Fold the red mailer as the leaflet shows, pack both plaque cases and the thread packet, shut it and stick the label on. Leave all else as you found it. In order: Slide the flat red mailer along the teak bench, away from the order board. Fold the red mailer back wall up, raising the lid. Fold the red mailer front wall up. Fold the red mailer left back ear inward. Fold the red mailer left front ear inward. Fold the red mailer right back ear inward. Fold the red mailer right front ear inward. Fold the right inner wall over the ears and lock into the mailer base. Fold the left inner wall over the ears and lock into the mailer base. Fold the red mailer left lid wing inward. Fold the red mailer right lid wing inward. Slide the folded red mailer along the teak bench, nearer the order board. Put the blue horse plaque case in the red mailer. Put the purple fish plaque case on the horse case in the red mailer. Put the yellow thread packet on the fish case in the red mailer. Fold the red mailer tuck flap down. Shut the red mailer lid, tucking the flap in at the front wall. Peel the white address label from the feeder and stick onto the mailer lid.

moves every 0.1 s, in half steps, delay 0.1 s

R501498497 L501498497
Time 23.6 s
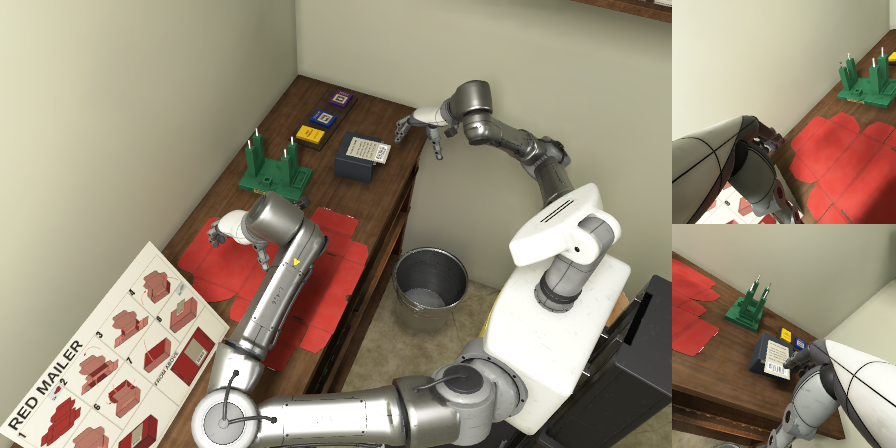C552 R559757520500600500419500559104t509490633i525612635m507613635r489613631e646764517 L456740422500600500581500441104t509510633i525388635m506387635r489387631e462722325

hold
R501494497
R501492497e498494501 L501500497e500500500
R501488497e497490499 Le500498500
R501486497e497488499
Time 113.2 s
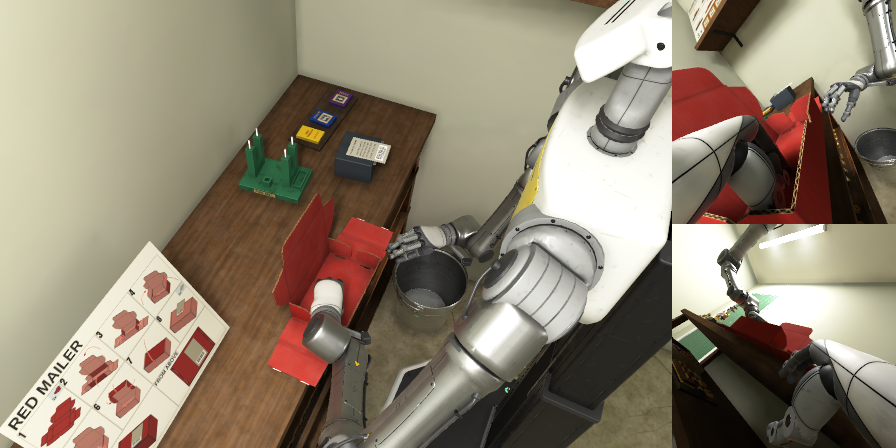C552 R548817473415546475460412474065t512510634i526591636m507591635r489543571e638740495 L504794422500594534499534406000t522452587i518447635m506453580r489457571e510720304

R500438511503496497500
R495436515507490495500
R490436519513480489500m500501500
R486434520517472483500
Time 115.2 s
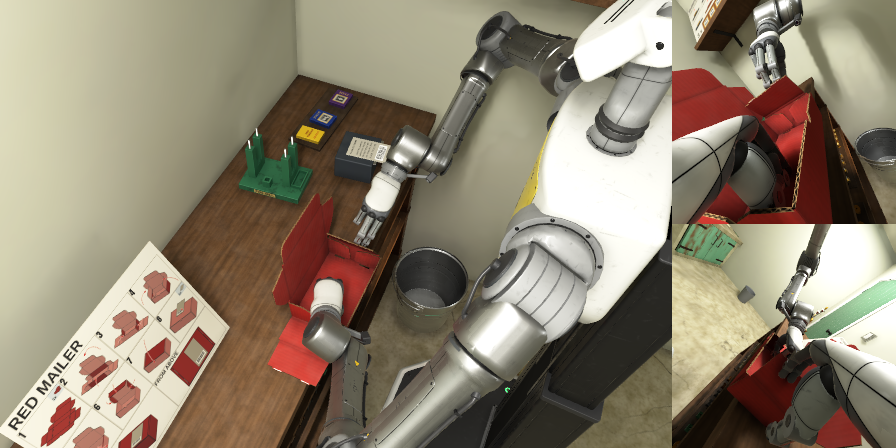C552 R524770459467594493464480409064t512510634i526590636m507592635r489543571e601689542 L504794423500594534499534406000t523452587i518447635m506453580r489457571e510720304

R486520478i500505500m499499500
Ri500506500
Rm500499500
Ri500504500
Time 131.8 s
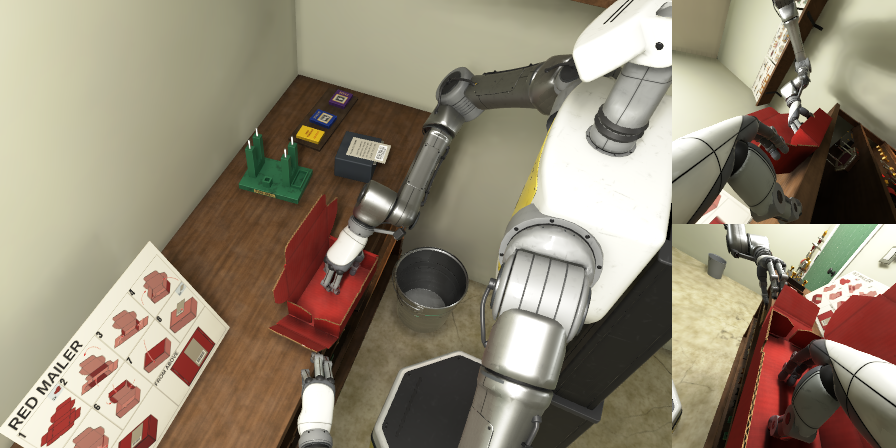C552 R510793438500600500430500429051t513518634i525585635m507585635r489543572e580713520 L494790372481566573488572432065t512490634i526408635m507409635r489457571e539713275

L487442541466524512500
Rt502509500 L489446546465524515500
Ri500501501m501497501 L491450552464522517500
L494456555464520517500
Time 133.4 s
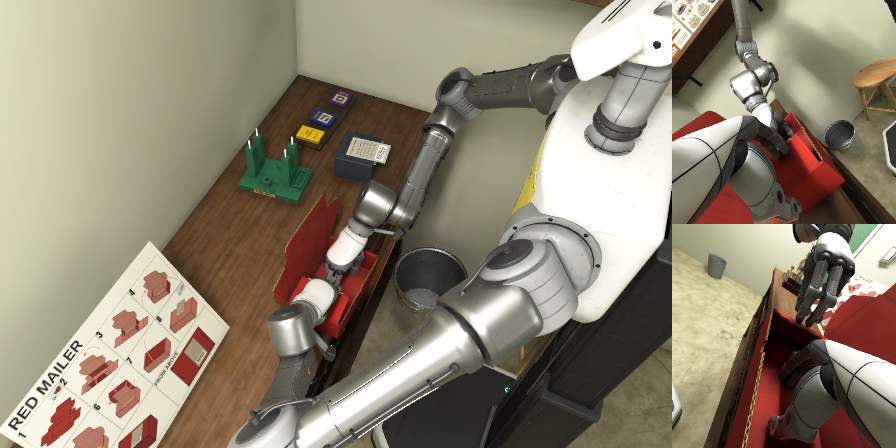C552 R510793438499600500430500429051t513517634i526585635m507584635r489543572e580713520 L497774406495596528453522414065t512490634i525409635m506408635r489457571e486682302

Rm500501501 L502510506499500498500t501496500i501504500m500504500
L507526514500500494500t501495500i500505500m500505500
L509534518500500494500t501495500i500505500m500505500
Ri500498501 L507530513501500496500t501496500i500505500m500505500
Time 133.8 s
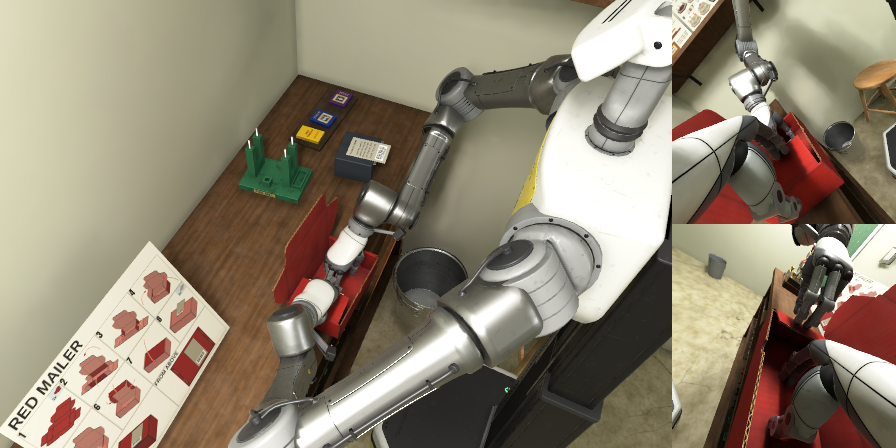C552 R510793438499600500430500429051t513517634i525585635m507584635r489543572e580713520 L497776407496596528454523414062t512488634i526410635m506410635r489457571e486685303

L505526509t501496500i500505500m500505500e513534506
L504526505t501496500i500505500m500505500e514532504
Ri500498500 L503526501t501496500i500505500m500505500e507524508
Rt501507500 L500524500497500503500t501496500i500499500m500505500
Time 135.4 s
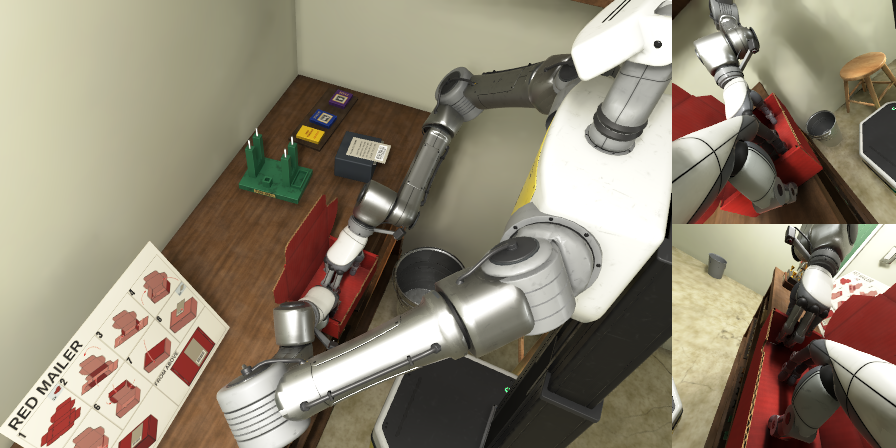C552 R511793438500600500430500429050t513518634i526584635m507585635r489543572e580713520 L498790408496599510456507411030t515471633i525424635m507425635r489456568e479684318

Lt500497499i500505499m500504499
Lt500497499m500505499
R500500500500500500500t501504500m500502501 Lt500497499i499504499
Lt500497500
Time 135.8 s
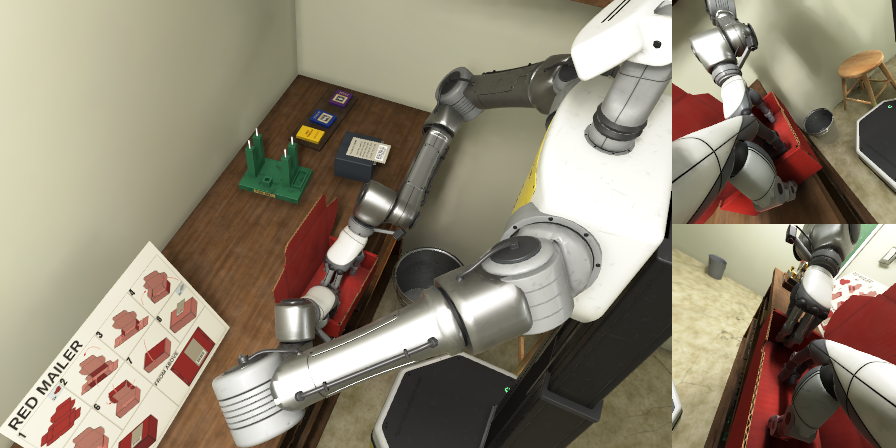C552 R511793438500600500430499429050t513518634i525583635m506585635r489543572e580713520 L497790407495600507456504411026t515469633i526427635m507427635r489456568e478683320

Rt500499500 Lt500496499i499504499m500504499r500500499
Rt499496500i500501500m501500500 Lt500494499
Rm501499500 Lt500492499i500504500m500505499
Lt500492498i500504500r500500499
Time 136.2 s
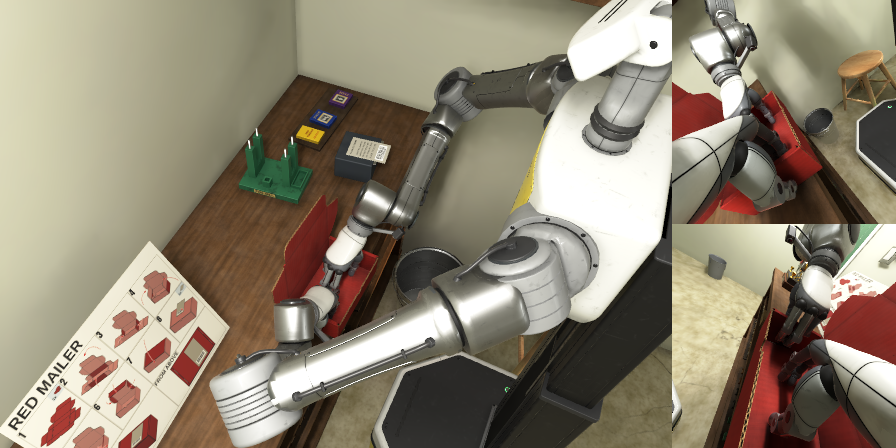C552 R510793438500600500430500429048t514520634i525584636m506586636r489543572e580713520 L497790407496600507455504411023t516468633i525429635m507429635r489456567e478682320

R504502499 Lt500490497i500505499m499506498
R506510500t500499500 L503500503t500488497i500507499m499507498r500499499
R509522501t500499500i501502499 L506498504498500501500t500487497m499508498r500499499
R511524500 L506498504496500499500t501485496r500499499
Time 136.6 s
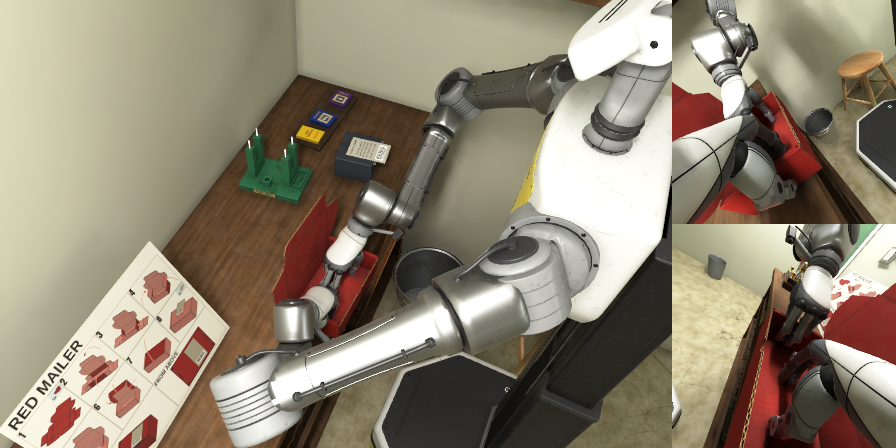C552 R510793438499600500430499429050t513518634i525584636m507585635r489543572e580713520 L497790407496600507455505411021t516468633i525430635m507431635r489456566e478682320

Ri501502500 L504498505494500500500t501482495i499507498m500508498r500500499
Rt500499501m500499501 L501496504494500500500t501480494i499508498m500508497r500500499
Lt501479493r500500499
Ri500502501 L503496503498500501500t502478493m500509497r500500499
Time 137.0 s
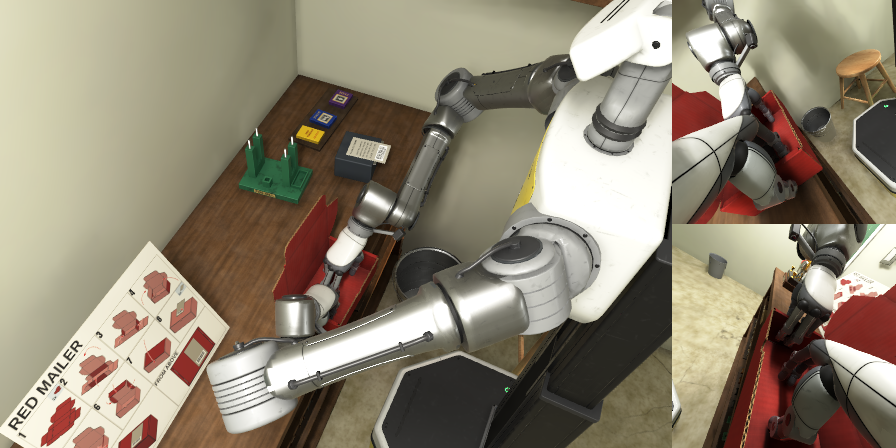C552 R510793438499600500430500428051t513517633i526584635m507585635r489543572e580713520 L497790407495600504456501410020t515468634i526432635m507432635r489455565e476680324

Lt502476492i499508497r500500499
Lt502475491i499509497m499509496r500499499
Rm500500501 L503494503t502474491m499510496r500499499
Lt502473490i498509497r500499499
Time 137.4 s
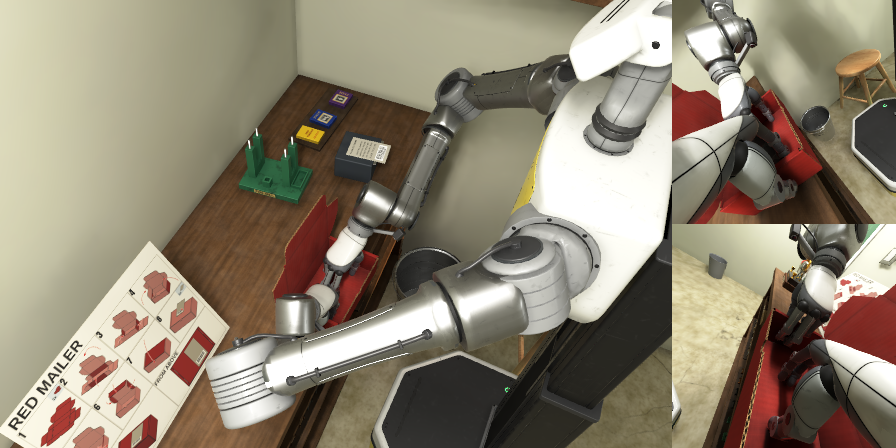C552 R510793438499600500430499428051t513517634i526584635m507584635r489543572e580713520 L497790407495600503456500410019t516468634i526433635m507433635r489455563e475679325

Lt502472490r500500499
L504492505t502471489i498510497m500511495r500500499
Ri500503501 Lt502471488r500500499
Lt502470488i499511497m499512495
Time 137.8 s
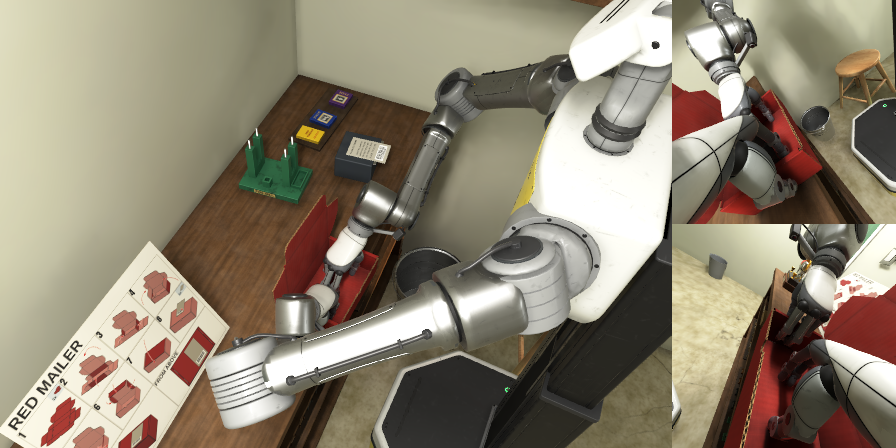C552 R510793438499600500430499428051t513517634i526584635m507584635r489543572e580713520 L497790407495600503456500410018t516467634i525433635m507433635r489454562e475679325

Rt500500501 Lt502469487i499511496r500500499
Lt502469487
Ri500504500 Lt502469487
Rm501501500 L505490507t502470487i498508497
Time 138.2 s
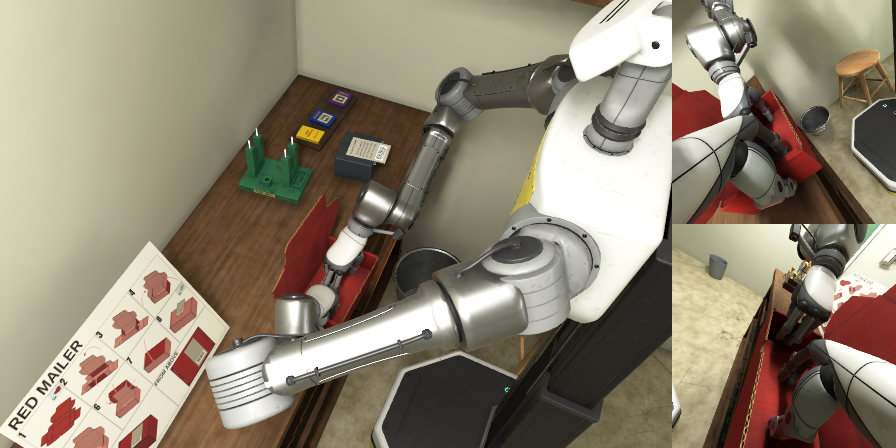C552 R510793438499600500430499428051t513517634i526584636m507584636r489543572e580713520 L497790407495600503456500410016t516467634i526435635m506435634r489454561e475679325

L505486507t502470488m500508496
Ri500505500 Lt502471488
Lt501472488
Lt501472488
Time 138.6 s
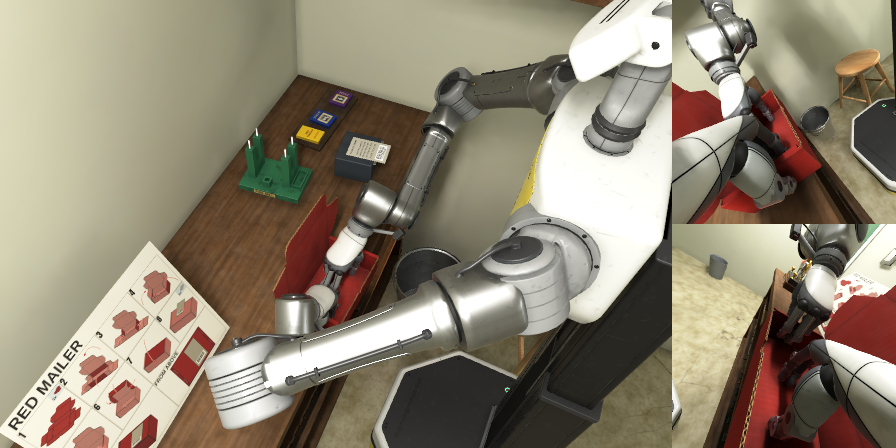C552 R510793438499600500430500428051t513517634i526584635m507584635r489543572e580713520 L497789407495600503456500410011t516464633i525437634m506437634r489454561e475678325

Ri500505501 Lt501472488
Rm500502501 Lt501472488
Lt501472488r500499499
L505488509t501472488
L505484509t501472487i500506498
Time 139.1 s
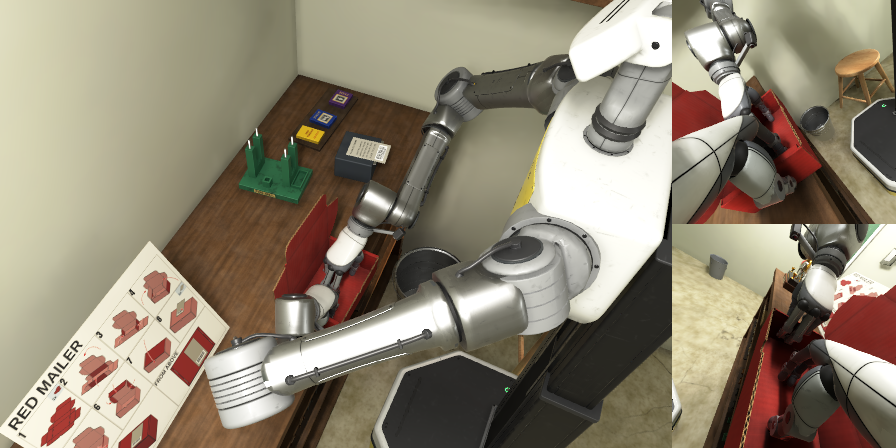C552 R510793438499600500430499428051t513517634i526584635m507584635r489543572e580713520 L497789407495600502456500410011t516464633i524437634m507437634r489454561e475678325

Ri500506501m500502501 Lt500472488
Lt500472488
Lt500472488
Lt500472488i499505499
Rt500500499i500507501m500503501 Lt499479493i499504499m500505498
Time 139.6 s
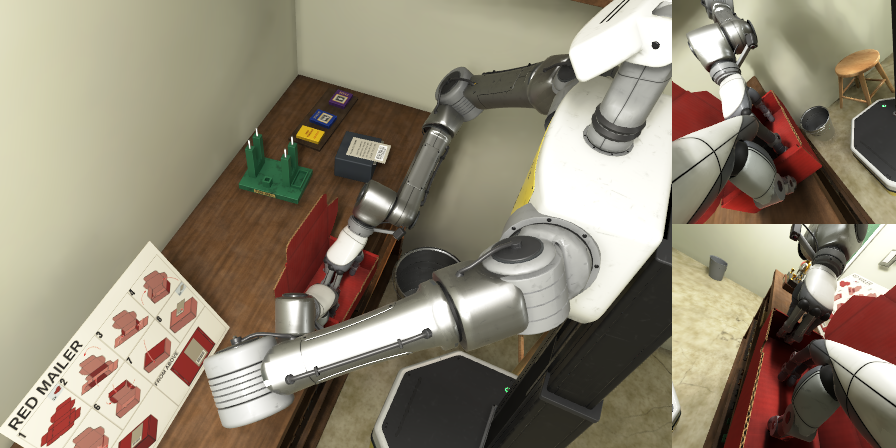C552 R510793438499600499430499428051t513517635i526584635m507584635r489543572e580713520 L497789407495600502456500410011t516464633i525437634m506437634r489453560e475678325

Lt500492498i500501500m500502500
Lt500501500i500500499m500499500
L503492508i500498500
Lt500499499m500497500
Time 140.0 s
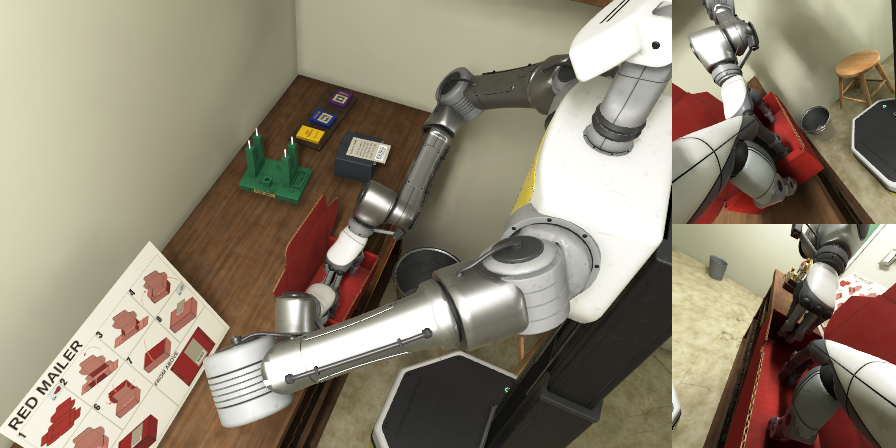C552 R510793438499600499430499428053t513517633i525586636m507585635r489543572e580713520 L498788407495600503456500410013t516467634i525438634m507438634r489453560e475677325

Rt500500501 Li500497500
Ri500503500 Lt500498499m500498500
L501502502t501497499m500498500
Rt500503501i500499500m500499500r500500499 L501506502t501496499
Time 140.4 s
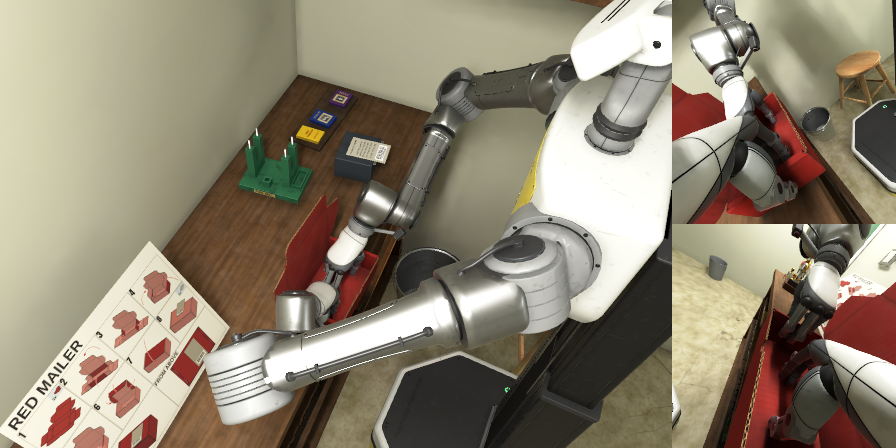C552 R510793438499600499430499428053t513517633i525587636m507586635r489543572e580713520 L498788408495600503456500410020t515470634i525435634m507435634r489453560e475677325

Rt500507500i500496500m500496500r500500497 L501510502t501495498
Rt500510499i500495499m500495499 L501510502t500497500i500495502m500497502r500504511
Rt501509499r500500497 Lt500494499i500497501m500500501r500503510
Rt500509499r500500497 L503504501t501490498i499502500m500503499r500502506
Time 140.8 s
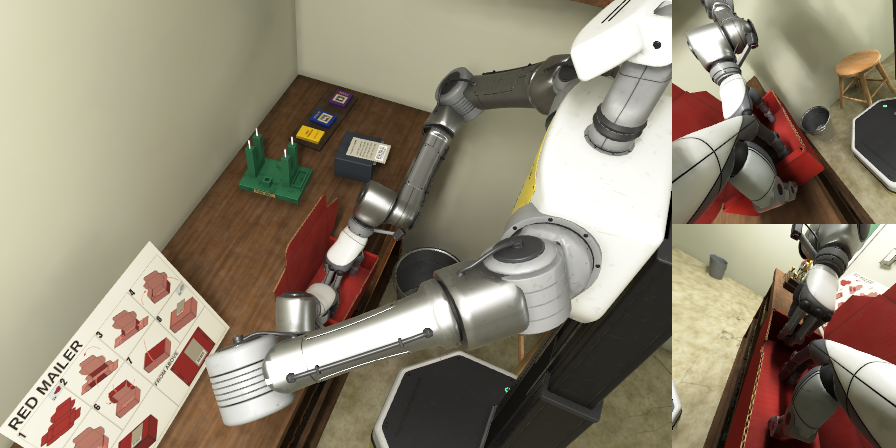C552 R510793438499600500430500428052t513517634i525586635m507584635r489543569e580713520 L498789408495600503456500410021t515470633i525433634m507433634r489454562e475679325

Rt500506500i500496500m500501500r500500497 L502502499t501486497i499505499m500507497r500499497
Rt500504500r500500497 Lt501488497i500503499m500505498r500500497
Rt500503500i500497500r500501498 Lt500490498m500503499r500500497
Rm500502500r500501500 L503500503t501487497i500502499m500504499r500499497
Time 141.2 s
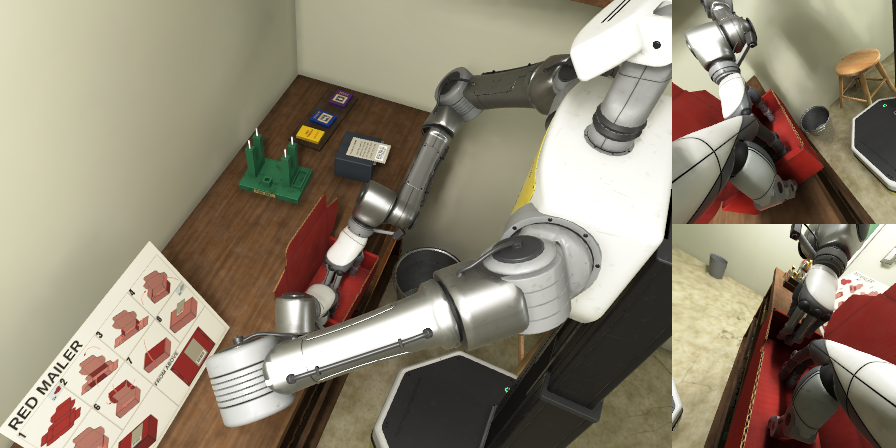C552 R510793438500600500430500428051t513517634i526587635m507581634r489543566e580713520 L497790407495600503456500410017t516468633i525434634m507435634r489456567e475679325

Rr500501501 Lt502478493i499507498m499508497r500499497
Rm500501501r500500502 Lt503472490i498510497m499511495r500499497
Rt500505500 Lt502472489r500499498
Rt500506500i500497500m500499500 Lt503471489i499509497m500511495
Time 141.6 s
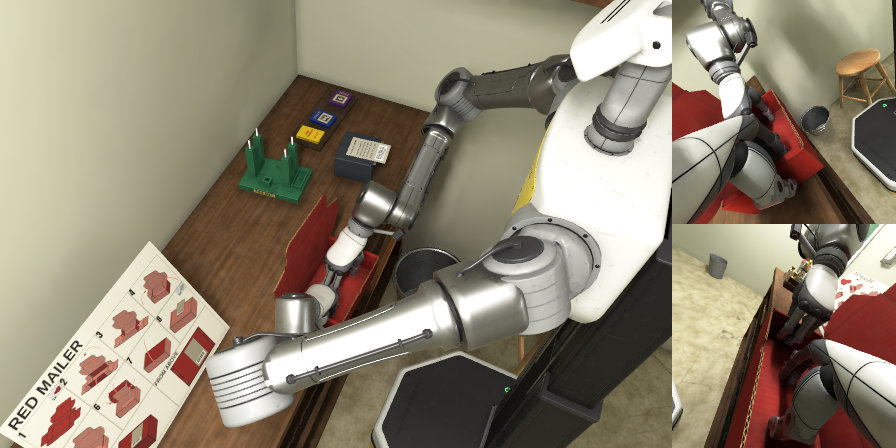C552 R510793438500600500430500428052t513517633i526587635m507583634r489544566e580713520 L497790407495600503456500410014t516466633i525436633m506436633r489455563e475679325

Rt500506500r500500499 Lt502472489r500499499
Rt500506500r500501498 Lt502473489
Rt500506500 Lt502473489i499505498
Lt502473489m499507497
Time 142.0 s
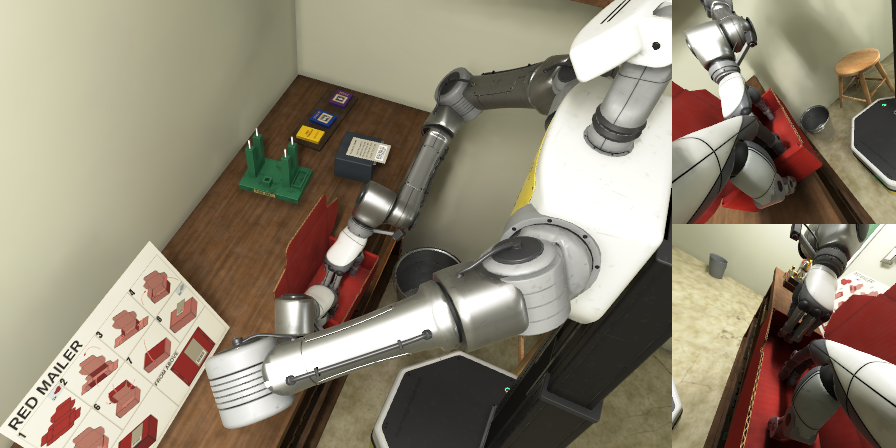C552 R510793438500600500430500428052t513516634i526586635m507582634r489544566e580713520 L497790407495600502456500410008t516464633i524440633m507440632r489454561e475679325

Lt501474490r500500499
Lt501474490
Lt501474489
Lt501473489
Lt501473489
Lt501473489
L507498508t501474489
L507496508t500474489i500504499
L507494508t500473489
Lt500474489
L507494508t500473489
Lt500473489
Lt500473489
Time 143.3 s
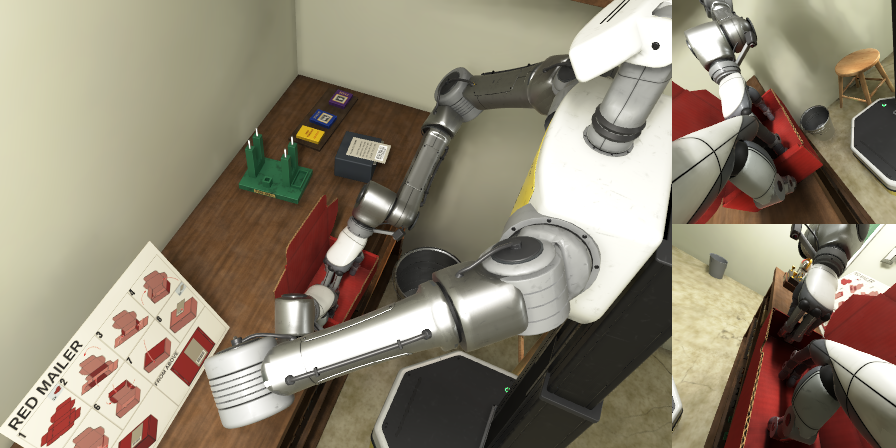C552 R510793438500600500430500428052t513516634i526586635m507582634r489545565e580713520 L497790407495600502456500410008t516464633i525440633m507440633r489454560e475678325

Lt500474489
L505494509t500474489
L505490509t499474489i499503499
L505488509t499474489
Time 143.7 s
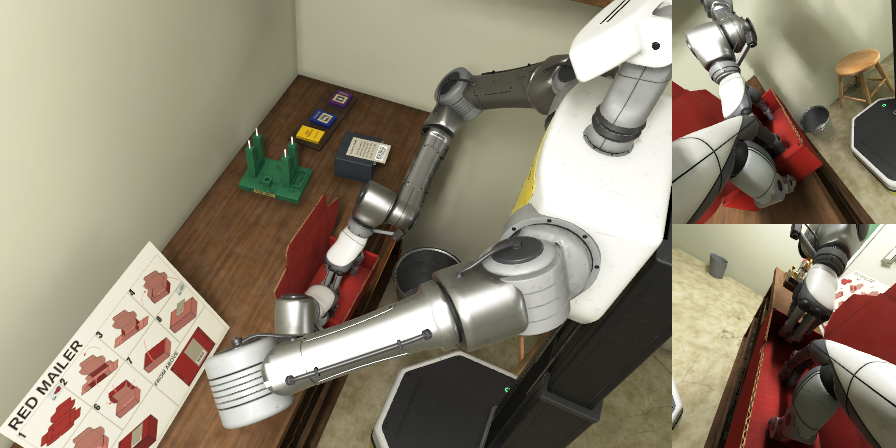C552 R510793438500600500430500428052t513516634i526586634m507582634r489545565e580713520 L497790407495600502456500410006t516463633i525441633m507441633r489454560e475678325

Lt500471488i499506498m499509496
Lt500471488
Lt500471488
Lt499471488
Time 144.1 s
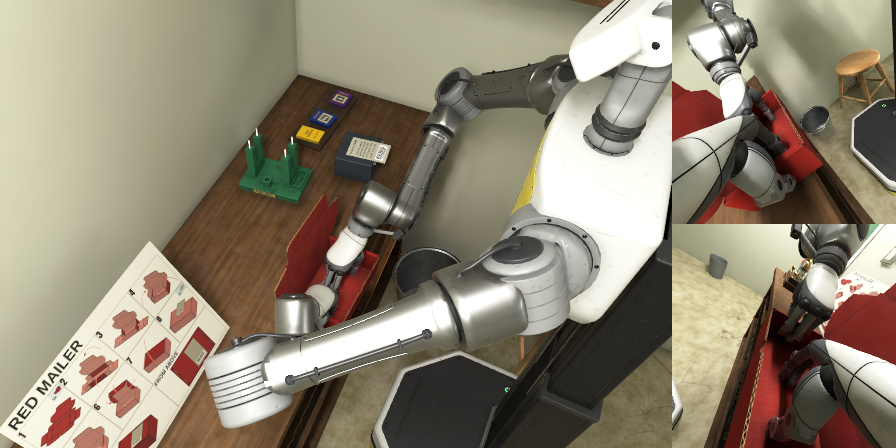C552 R510793438500600500430500428052t513516634i526585634m507582634r489545565e580713520 L497789407495600502456500410004t517462633i524442633m506442633r489454560e475678325

L505494509t499474490i500503499m500506497
L505498509t498478492i500501500m500505498
L505506509t497481493i500500501m500503499
L505516509t497482494i500499501
L505524509t496483494i500498500m500502499
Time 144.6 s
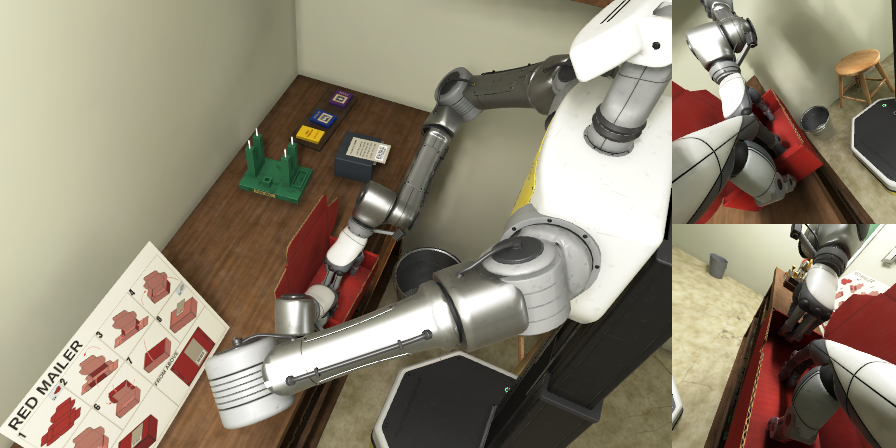C552 R510793438500600500430500428052t513516634i526585634m507582634r489545565e580713520 L497790407495600503456500410005t516463633i525441633m507442633r489454560e475679325

L505528507t501484495i500502499
L504530505t501484495i500502499
L503532503t502484495
L503532503t502483495i500499500
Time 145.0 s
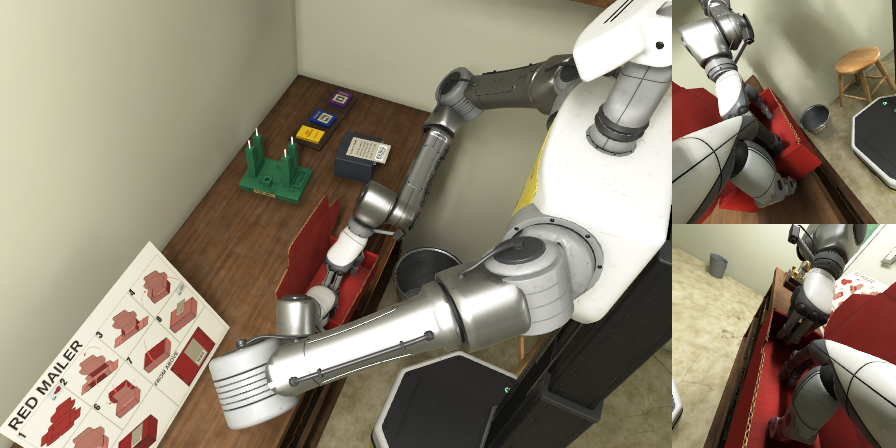C552 R511793438500600501430500428052t513516634i526586634m507582634r489545565e580713520 L497792407494600503456500410007t516465634i525441633m507443632r489454557e476681326

Lt502483495i500499500m500499500
L504530501t502482495
Rt500506500 Lt502482495
Lt502482495
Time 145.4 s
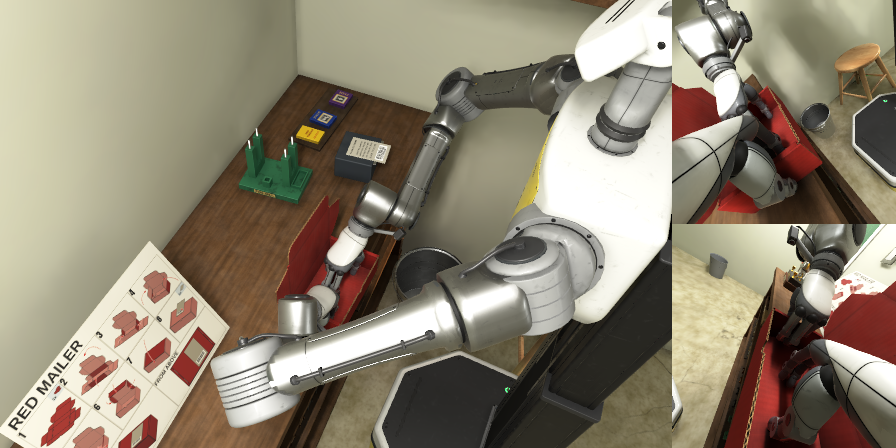C552 R511793438500600501430500428051t513516634i526586635m507582634r489545565e579713520 L497792408492600503455499410009t516467634i525441633m507443632r489454555e476681326

Lt502482495
Rt500505500 Lt502482495
Lt502482495
Lt502482495
Lt502482495
Lt502482495
Lt502482495
Lt502482495
Lt502482495r500500503
L504518499t501488497i500495502m500495502
Ri500498501m500501501r500499501 L503504497t498507501i501479504m500479505r500500507
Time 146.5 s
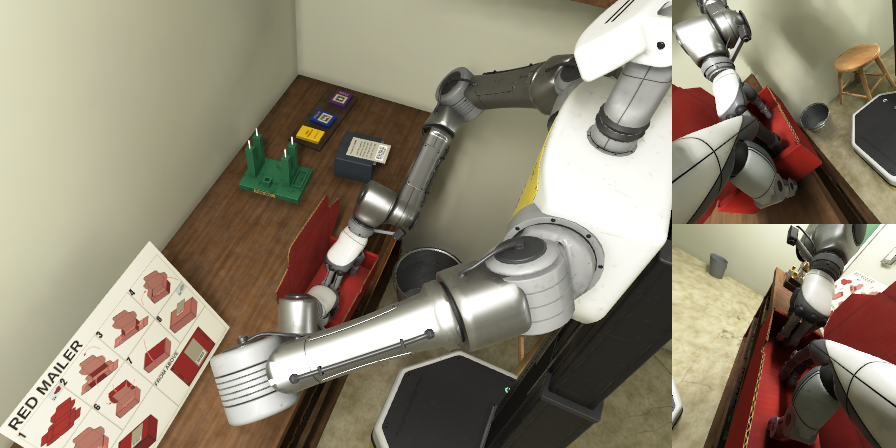C552 R511793438500600500430500428051t513516634i526586635m507582634r489545565e579713520 L497792408492600503455499411009t516468634i525441633m507443632r489454555e475681327

L504494499t495526500i501464503m500462504r500502511
L504486499t495531499i500470501r500503513
R502508495500510500500 L501468497t496525498i500477498m500479499r500502510
R493484486500522500500t500504500 L501448497m500489499r500500507
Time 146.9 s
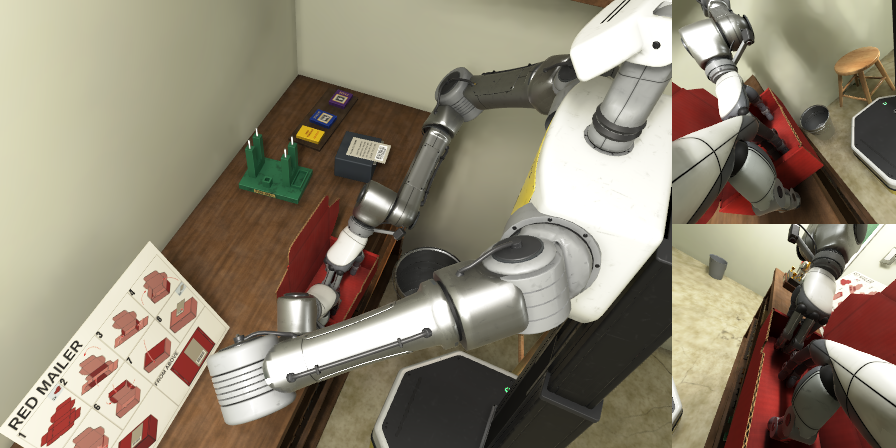C552 R511793438500600500430500428051t513516634i526586635m507582635r489544566e580713520 L498791408494600502455499411052t513482635i526414637m507414637r489456563e475679326

R479476471501536502500r500500501 L497424491502492493500i500494499m500494499r500500503
R472480463501546502500t499497500m500502500r500499506 L489406476505482485500t500501500r500500501
R476498464501542502500 L487418462512468474500
R484514474501528502500 L485446457517454464500
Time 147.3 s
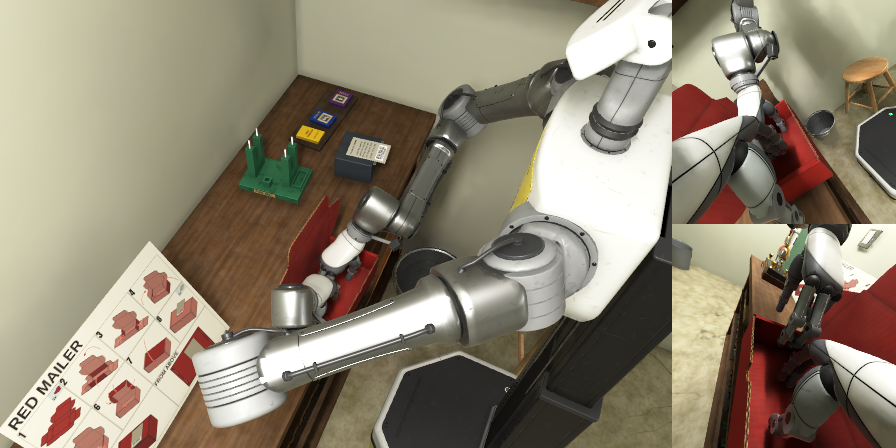C552 R506790433500600499415500447048t514520634i526584636m507583635r489544568e584723512 L496775406499600504462504408085t510500633i526398635m507399636r489457572e474667319

R493524486501514502500 L482470455519444459500
R499528496501506502500e502512482 L481482458519442459500
R503520501e499504492 L481486460519442459500
Ri500502500 L484486461519442459500
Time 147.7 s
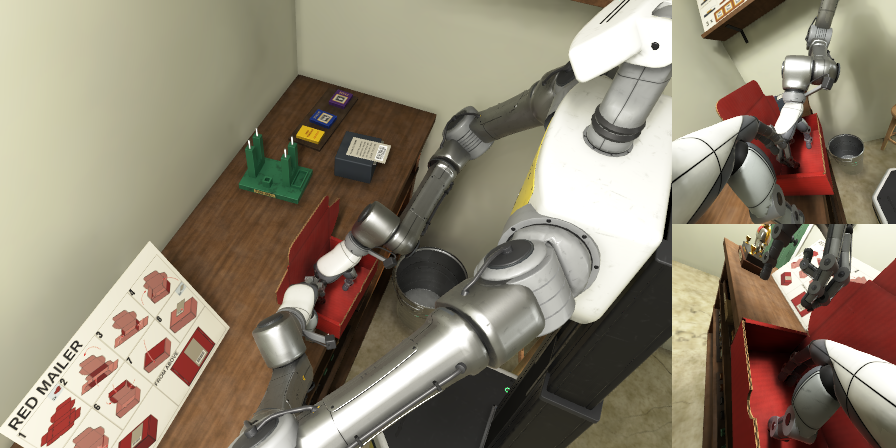C552 R504793429500600499409499460050t513517634i525583635m507584635r489543572e586729505 L494766398520596519496520402086t510500634i525398635m507398635r489457572e489674293

R504518505i500502500 L483488459519440457500
Rt500500501i500502500m500501500 L481488460521440458500
Ri500503500m500501501 L466488470520444461500
Rt500501501 L443490489518450466500
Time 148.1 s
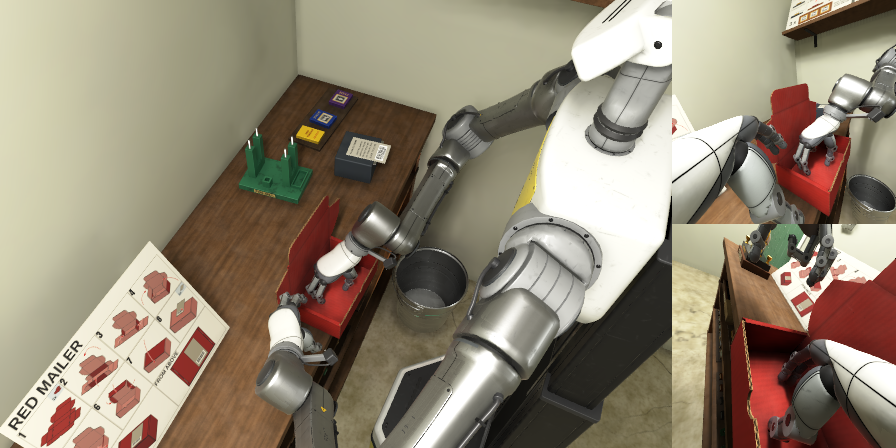C552 R504793429499600499409499460051t513517633i526583635m507584635r489543572e585729505 L491762391536583543545526414086t510500634i525398635m507398635r489457572e509684275

Ri500503501 L418494519511464477500
Rm500502501 L400500546
L391502564501496497500
L392502572500498500500
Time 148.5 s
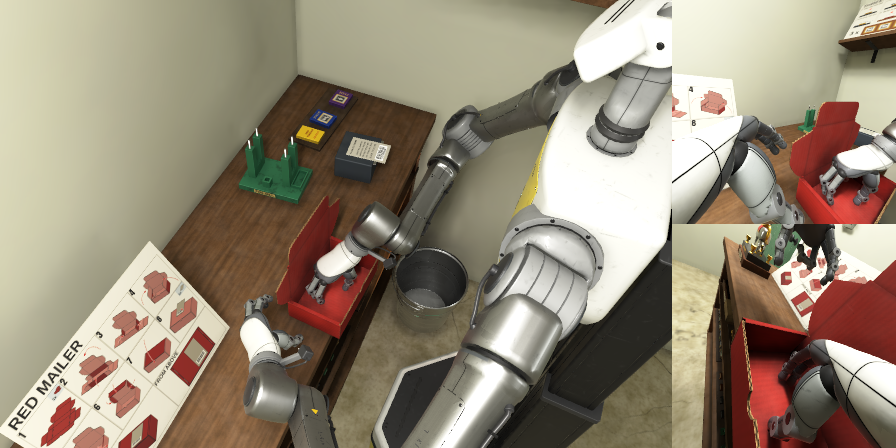C552 R504793429500600500409500460051t513517634i525585636m507584635r489543572e585729505 L474759393536569563573521435086t510500634i525398635m507398635r489457572e510691278

L426502577
L477506585
L510508577
Rm500503501 L518506555
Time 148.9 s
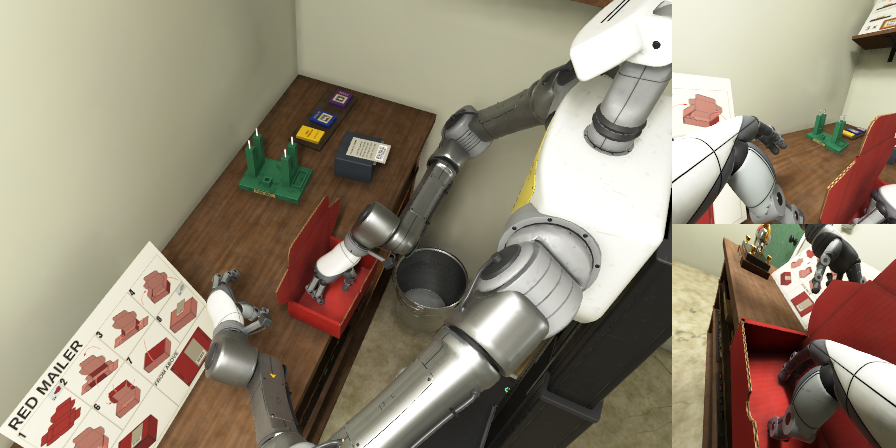C552 R504793429500600499408500460051t513516634i525584636m507584635r489543572e585729505 L458760410537568563573521435086t510500634i525398635m507398635r489457572e496694294

L513502531
L507502513
Rt500501501
Rm499503501
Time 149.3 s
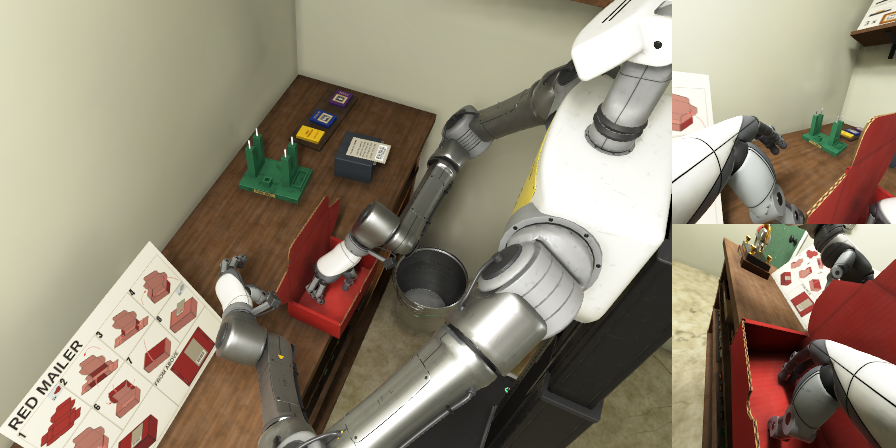C552 R504793429500600499408499460051t513517634i525585636m507584635r489543572e585729505 L461761418536569563573521435086t510500634i525398635m507398635r489457572e496699298

Ri501502500 Lt500498500i500501500
Rt500501500 L506498498t501495500i500505500m500504500
L513498489t501492500i500508500m500507500
L521500482t502490500i500510500m500510500
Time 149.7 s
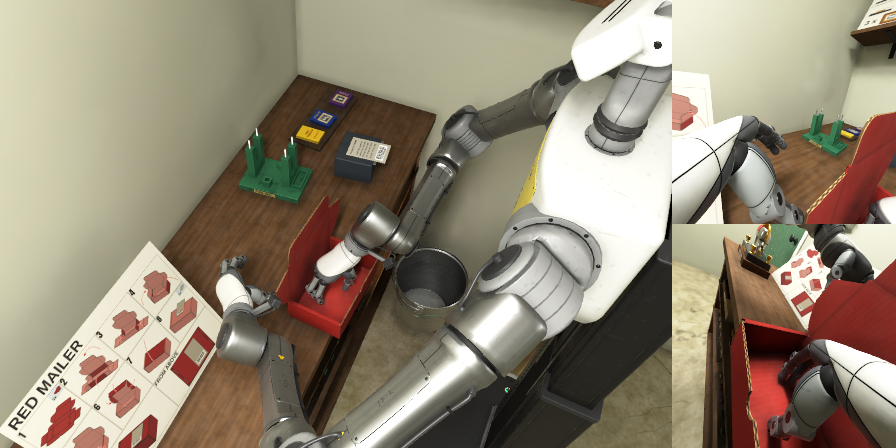C552 R504793429500600500408500460052t513517635i526585636m506585635r489543572e585729505 L461761418536569563573521436083t511498634i525400635m507399635r489457572e497699298

Rm500503501 L526500482500502500500t502489500i500511500m500511500
Ri500501500 L528502484t502490500i500506500m500511500
L528504484t501496500i500505500m500505500
L529504487t500497501i500504501m500504500
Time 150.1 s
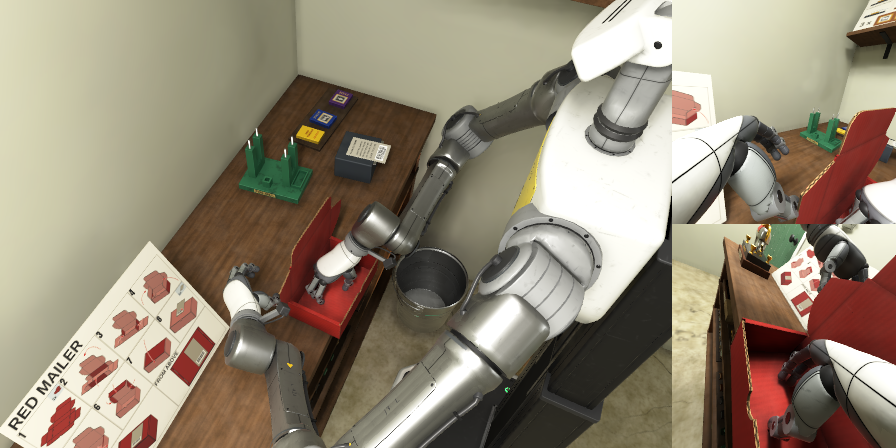C552 R504793429500600500408500460052t513517634i526585636m506584635r489543572e585729505 L466761414536569563573521435057t513485634i525412635m507412635r489457572e500699293

Rm501503501 L533502492499500498500t500495500i500505500m500504499r500500499
L534500501494500494500t501485498i500508499m500508498r500500497
L537502508490500489500t500502500i500501500m500501500r500499500
Rm501504501 L535500515488500483500t499507501m500498501r500500501
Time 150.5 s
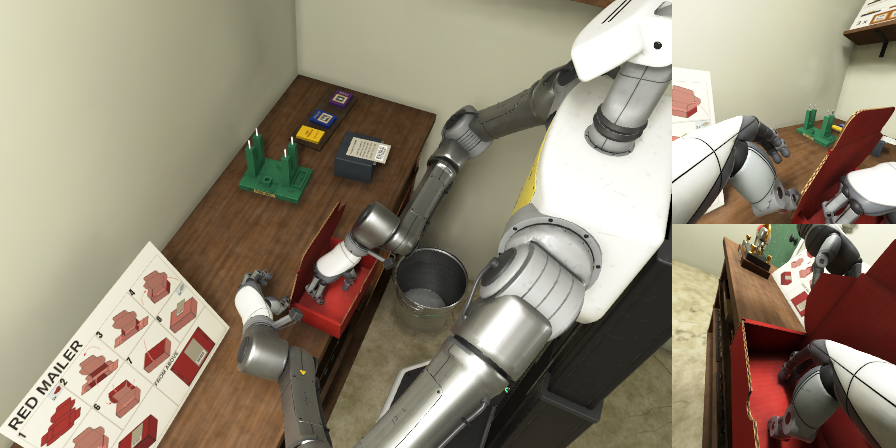C552 R504793429500600500408500460052t513517634i526585635m507584635r489543572e585729505 L472762411537570561573518435041t514476633i525418635m507419635r489457571e503700290

Ri499500500 L534500518485500482500t498513501m500496501
Rt500502500 L531496521486500486500t498512501
L533492527490500491500t498512501
R504518505500500500500 L527492522495500493500t498510501
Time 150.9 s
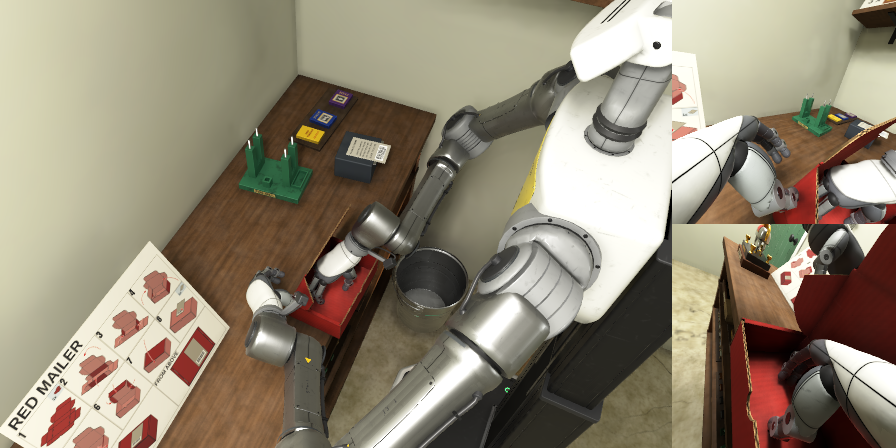C552 R504793429500600500408500460052t513516634i526585635m507585635r489543572e585729505 L479762414545571555575504434046t514479634i525417636m507417635r489457572e498695292

hold
Lt500501500
Lt500499500
Lt500502499i500501499
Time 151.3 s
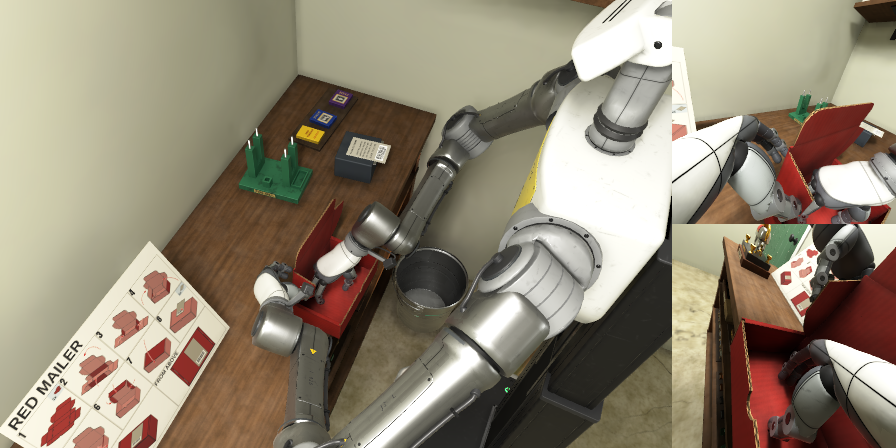C552 R504793429500600500408500460052t513517634i526585635m507585635r489543572e585729504 L482761416547570553575500434056t512489634i525417636m507416635r489457572e497695293

L505498509t501496500i500505500m500504500
L511498519t501495500i500505500m500505500
Ri499499500 L511496526t501494500i500504500m500505500e495512517
L508496527t501495500i500505500m500505500e492510520
